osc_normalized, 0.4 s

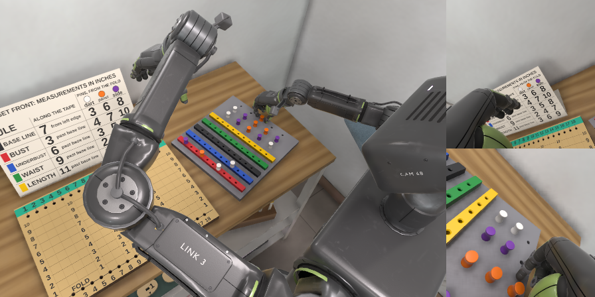R 511 -401 32, 0 0 -100, 100 -2 0, 14, tips 15 26 124, 15 67 125, 7 43 74, -10 40 66, -22 39 59. L 555 3 430, 0 0 -100, -100 0 0, 96, tips 15 12 123, 21 -106 124, 4 -106 125, -13 -107 122, -28 -104 102. Base. Camera 98 374 988, 35 -48 -81, -74 -67 7

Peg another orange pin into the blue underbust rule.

[0.000, -0.005, -0.004, 0.000, 0.000, 0.000, 0.86, 0.001, 0.033, 0.000, 0.001, -0.031, 0.001, 0.000, 0.000, 0.000, 0.000, 0.000, 0.000, 0.000, 0.000, 0.000, 0.000, 0.000, 0.000, 0.000, 0.000, 0.000, -1.00, 0.000, 0.000, 0.000, 0.000, 0.000, 0.000, 0.000, 0.000, 0.000, 0.000, 0.000, 0.000, 0.000, 0.000, 0.000, 0.000, 0.000, 0.000]
